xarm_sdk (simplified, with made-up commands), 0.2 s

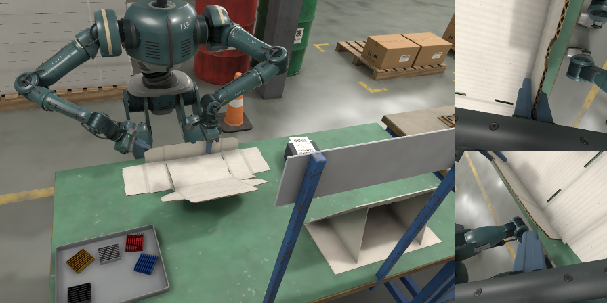R 352 -148 838, -2 71 -70, 83 -38 -40, 0. L 386 86 808, 2 0 -100, -100 4 -2, 3. Base. Camera 1344 -279 1679, -69 32 -65, 36 93 9
right.set_servo_cartesian([351.8, -147.5, 837.9, -150.1, -35.8, 47.0])
right.set_gripper_position(0)
left.set_servo_cartesian([386.0, 85.7, 808.2, -179.0, 0.1, -92.4])
left.set_gripper_position(21)
base.move(0.0, 0.0, 0.0)

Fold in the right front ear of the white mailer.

right.set_servo_cartesian([393.0, -150.3, 834.1, -147.8, -33.0, 42.3])
right.set_gripper_position(1)
left.set_servo_cartesian([386.3, 86.0, 806.2, -179.2, 0.0, -92.4])
left.set_gripper_position(3)
base.move(-0.1, 0.0, 0.0)
